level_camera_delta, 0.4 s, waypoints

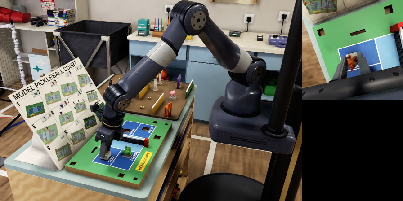R -154 603 814, -24 97 8, 32 0 95, 27. Base. Camera 656, 1 44 90, 100 -1 0

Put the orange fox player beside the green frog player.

R500511500499500501474
